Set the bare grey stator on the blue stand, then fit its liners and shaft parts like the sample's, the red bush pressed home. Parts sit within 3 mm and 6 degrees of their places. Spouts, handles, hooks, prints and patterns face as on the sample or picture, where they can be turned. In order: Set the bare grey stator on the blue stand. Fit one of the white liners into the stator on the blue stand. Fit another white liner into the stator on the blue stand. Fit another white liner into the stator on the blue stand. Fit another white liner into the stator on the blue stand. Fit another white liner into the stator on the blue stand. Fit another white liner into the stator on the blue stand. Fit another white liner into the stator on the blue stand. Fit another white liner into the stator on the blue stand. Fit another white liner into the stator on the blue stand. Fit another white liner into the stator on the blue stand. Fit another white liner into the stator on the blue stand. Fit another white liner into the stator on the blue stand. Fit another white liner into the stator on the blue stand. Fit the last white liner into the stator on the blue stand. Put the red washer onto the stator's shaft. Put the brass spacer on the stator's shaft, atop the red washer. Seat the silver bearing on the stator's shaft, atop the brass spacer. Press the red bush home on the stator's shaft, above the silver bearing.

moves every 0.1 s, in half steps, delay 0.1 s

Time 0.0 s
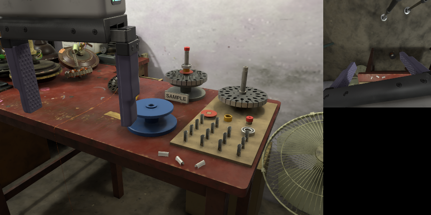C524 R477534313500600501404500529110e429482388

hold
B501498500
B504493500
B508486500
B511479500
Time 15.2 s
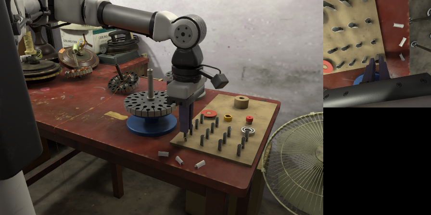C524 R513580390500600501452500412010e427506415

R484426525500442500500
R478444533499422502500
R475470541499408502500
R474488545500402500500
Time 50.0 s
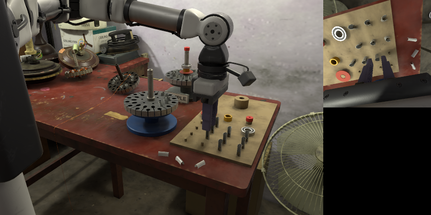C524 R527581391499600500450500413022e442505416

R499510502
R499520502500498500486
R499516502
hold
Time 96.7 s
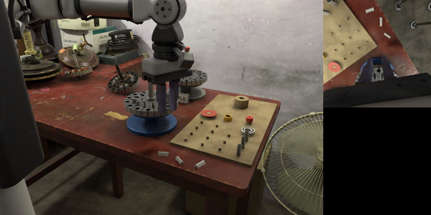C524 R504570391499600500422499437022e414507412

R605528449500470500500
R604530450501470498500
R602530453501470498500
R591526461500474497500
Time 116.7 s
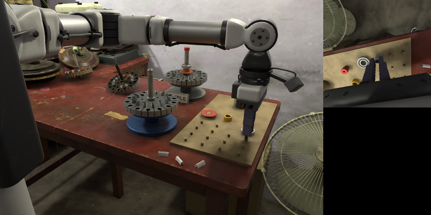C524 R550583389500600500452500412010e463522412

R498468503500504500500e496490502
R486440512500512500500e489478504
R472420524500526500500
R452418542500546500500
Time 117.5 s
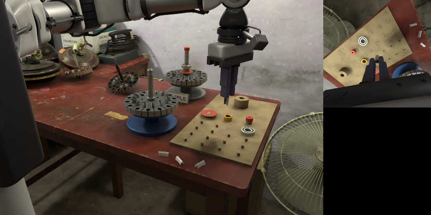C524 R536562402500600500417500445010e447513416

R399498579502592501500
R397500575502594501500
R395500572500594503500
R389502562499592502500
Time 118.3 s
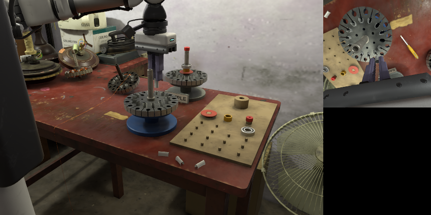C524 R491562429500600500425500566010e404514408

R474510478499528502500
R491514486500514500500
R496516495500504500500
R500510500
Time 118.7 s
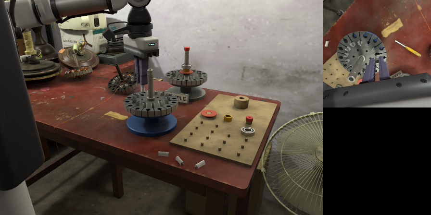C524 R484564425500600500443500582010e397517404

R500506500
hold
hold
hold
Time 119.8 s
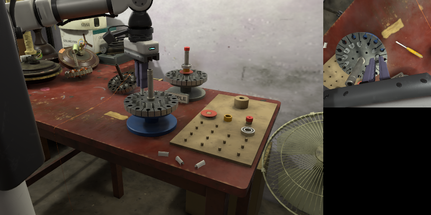C524 R484565425498600500443499582010e397517405

R500504497
R500508500
R500510500
R500510500
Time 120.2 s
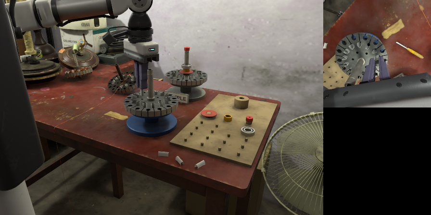C524 R484566425498600499443500582010e397517405

R500510500
R500510500
R500512500
R500512500
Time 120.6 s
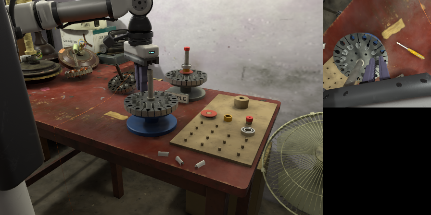C524 R484568425498600500443499582010e397518404

R500512500
R500512500
R500512500
R500510500500500500512
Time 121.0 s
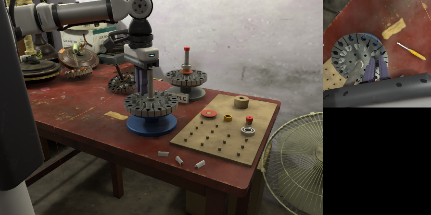C524 R484570425498600500443499582010e397519404

hold
hold
hold
R500504500
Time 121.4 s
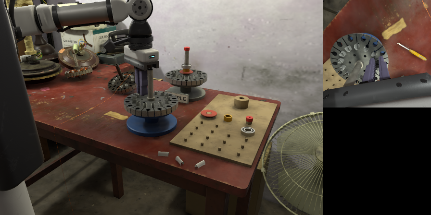C524 R484571425498600500443499582015e397520404

hold
hold
hold
R500488500
R502478501502498501500
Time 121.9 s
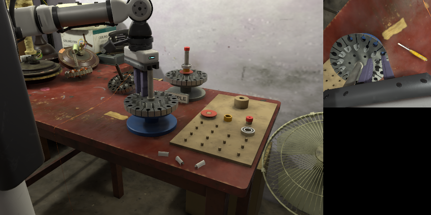C524 R484571425498600499443500582022e397520404

R504480508500486500500
R508490516499472502500
R526496519499452502500
R543498517500434500540e540502520
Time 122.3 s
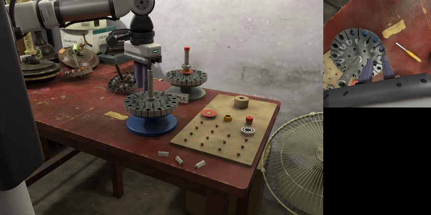C524 R485568427498600499432499573022e398518405

R557500510500418500500e551510522
R565500506500408500500
R570500500500404500500
R570500497500404500500
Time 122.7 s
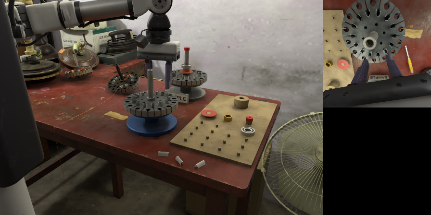C524 R498568429498600498402499520050e409518410

R569498494500402500500e560504517
R568500493502402501500e559508514
R569506491502404501500
R569512491501404498500
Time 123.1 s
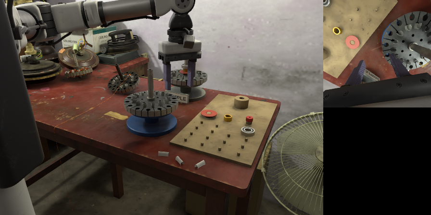C524 R512568427499600498413498451062e422518414

R569530491501402498500
R566548492501406498500
R559560491501418498500e553538499
R548560493500432500500
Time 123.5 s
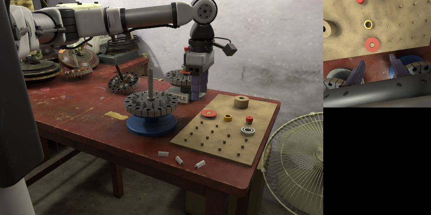C524 R526575425500600499464499407062e435521415

R534546495500452500500
R520528497503470500500
R508514499501486498500
hold
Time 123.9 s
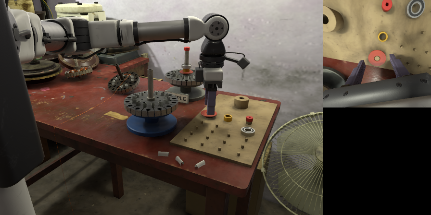C524 R533584424500600500495500400062e443527415

R500500500500500500500
hold
R500500500
R499506502
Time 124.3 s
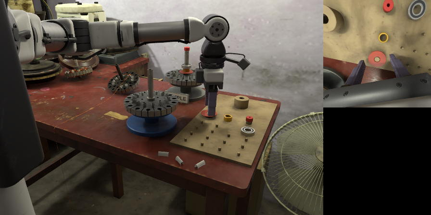C524 R533584424500600500496500400062e443527415

R499512502
R499516502
R497516500
hold
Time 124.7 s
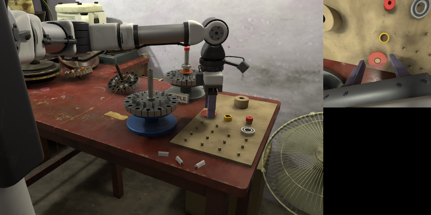C524 R533587424500600500496500400062e443528414

hold
R500500500500500500481
hold
hold
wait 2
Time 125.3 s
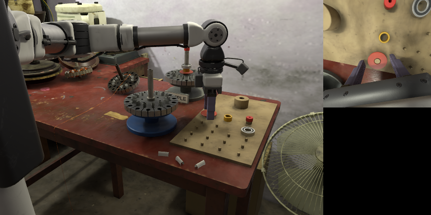C524 R532588424500600500496500400060e442529414

hold
hold
hold
R500486500
R498468499
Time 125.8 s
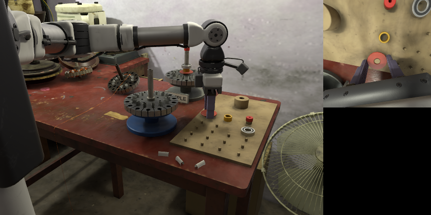C524 R532588424500600500496500400047e442529414

R492440497
R484418495
R464404491
R444400486
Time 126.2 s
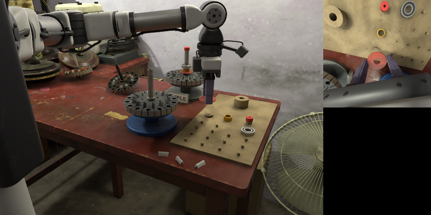C524 R530574424500600500496500400047e441523415

R419400482
R401406479
R393426476e395406477
R393450476
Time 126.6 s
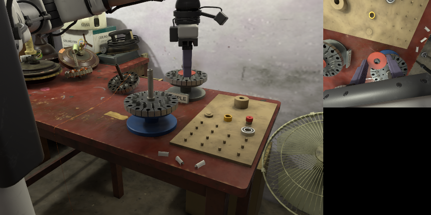C524 R512553420501600501496501400047e426513415

R404474479
R421494482
R447504488
R466504492499500502500
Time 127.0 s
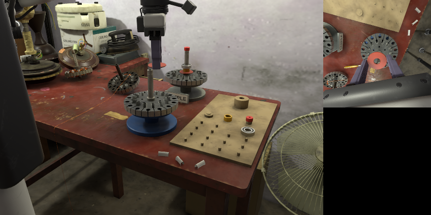C524 R494548416501600500496500400047e406503408

R485506496
R496506499
R500506500
R500504500
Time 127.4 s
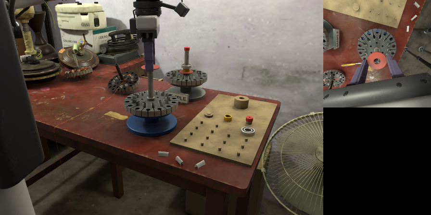C524 R491549415500600500496500400047e402504407

hold
R502502501
hold
R500500500
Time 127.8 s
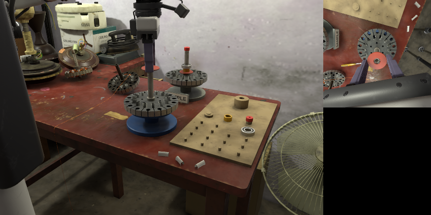C524 R491550415500600500496500400047e402504407

hold
R499500502
R499502502
R499502502502500501500
R499502502
R499504502
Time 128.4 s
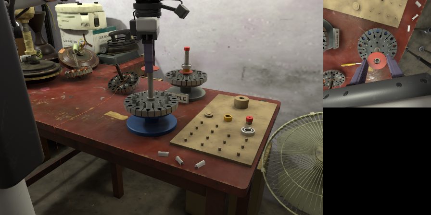C524 R490550416500600501496501400047e402504407

R499508502
R500510500
R500510500
R502508501
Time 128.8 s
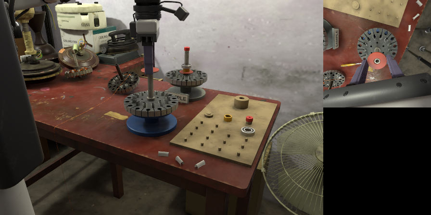C524 R490551416500600501496501400047e401505407

hold
hold
R499508502
R499520502
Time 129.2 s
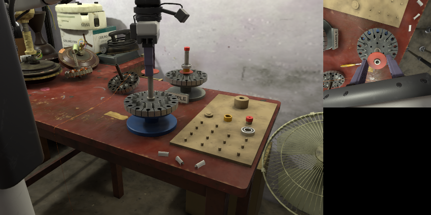C524 R490552416500600501496501400047e401505407

R499538502
R500558503
R500566503
R499558502
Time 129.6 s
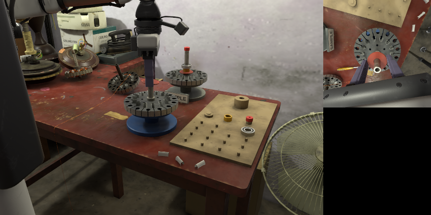C524 R491561416500600500496500400047e401509407

R498544503
R498530503
R498516503
R498508503502498501510
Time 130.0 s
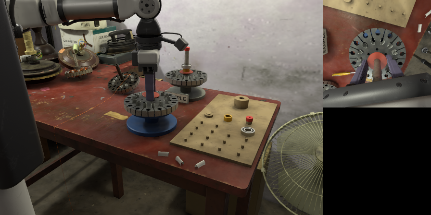C524 R491569415500600500495500400047e400514406

R498504503502498501506
hold
hold
hold
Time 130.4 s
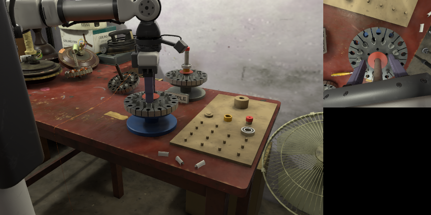C524 R490570416500600501496501400053e400514406

hold
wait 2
R502490501
R506482499
R520484500
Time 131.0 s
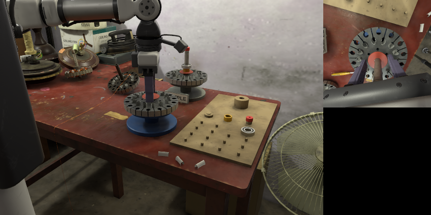C524 R490569416499600501496501400053e401513407

R540494500
R568500503498502499500
R592502503498500499484e591506532
R612510503e608508532
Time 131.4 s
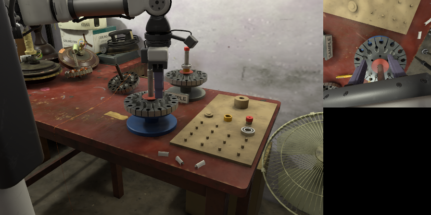C524 R499567416500600501496501400053e408512410

R625522503
R628536502
R625548503
R609554504
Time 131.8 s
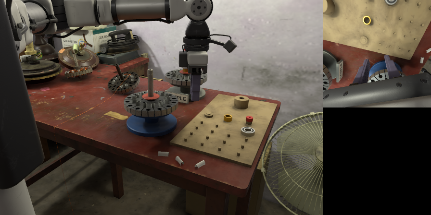C524 R524572417499600500496500400037e434514416

R591550505500500497500
R562538504
R538524503
R519510501
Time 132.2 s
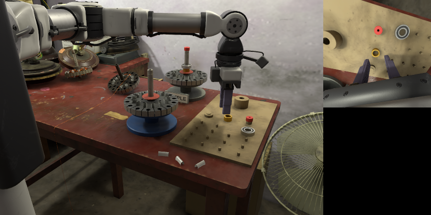C524 R543582417499600499496499400037e453519415

hold
R500500500501500498500
hold
hold
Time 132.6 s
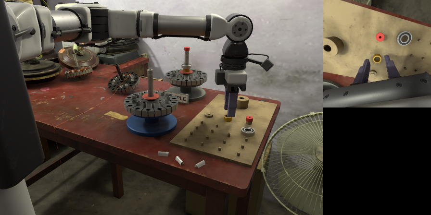C524 R545584417500600500496500400037e455519414

R499506502
R499512502
R497518500
R498520499e498516499
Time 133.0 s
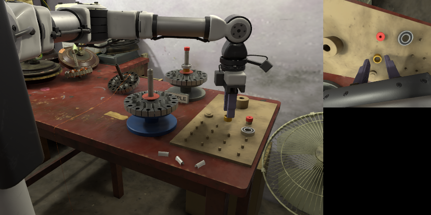C524 R545585417500600500496500400037e455520414

R498518499e498514499
R499512502e498512499
R499506502e503506500
R500502500
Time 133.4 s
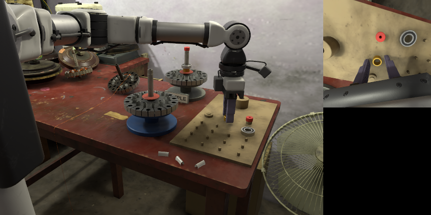C524 R545588417500600500496500400037e454523414

R500500500500500500481
R500500500
hold
hold
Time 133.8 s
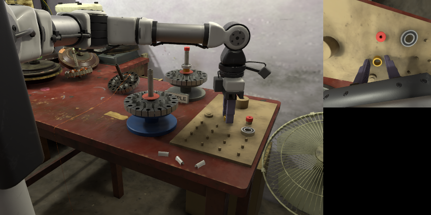C524 R545589417500600500496500400036e454523414

hold
hold
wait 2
R498486499
R494468498
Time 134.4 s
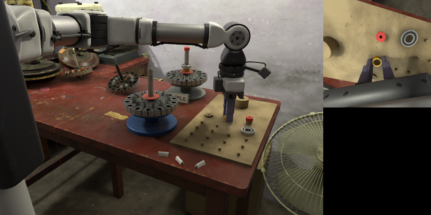C524 R545589417500600500496500400022e454523414

R478440499
R457418498
R427402498
R406400495
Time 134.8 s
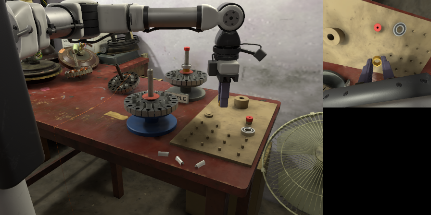C524 R538574417501600500496500400022e449517415

R389400495499502502500
R379404495
R375420494e385468480
R379440495e385462470
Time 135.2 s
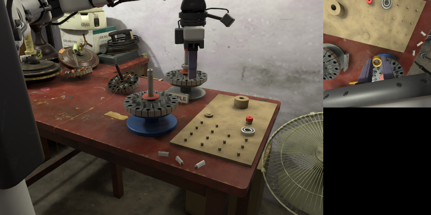C524 R515553417501600501496501400022e428506415

R394466496e397456464
R411488496
R438500499
R463504500499500502500
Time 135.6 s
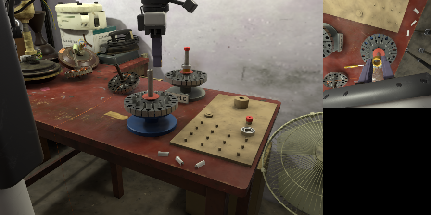C524 R494547416501600500496500400022e406500408

R483506500
R496508499
R500506500
R500504500
